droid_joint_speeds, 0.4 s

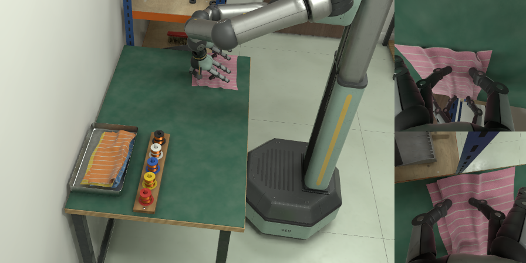R joints 16 -3 -16 78 -37 -110 -127, 485 -135 28, -14 -28 -95, -99 3 14, 32, tips 0 -25 145, 23 102 129, 0 24 147, -23 102 129. L joints 69 20 -105 78 -54 1 -34, 474 22 29, -14 -28 -95, 99 -4 -14, 32, tips 0 26 145, 23 -102 129, 0 -24 147, -23 -103 129. Torso joints 848. Base. Camera 329 1598 1294, 7 -70 -71, -99 -14 4

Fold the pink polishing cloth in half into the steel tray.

[0.02, 0.01, -0.02, -0.08, 0.00, 0.04, 0.01, 0.74, 0.000, 0.000, 0.000, 0.000, 0.000, 0.000, 0.000, 0.000, 0.000, 0.000, 0.000, 0.000, -0.03, -0.04, -0.01, -0.09, 0.01, 0.04, -0.04, 0.74, 0.000, 0.000, 0.000, 0.000, 0.000, 0.000, 0.000, 0.000, 0.000, 0.000, 0.000, 0.000, 0.000, 0.000, 0.000, 0.000]
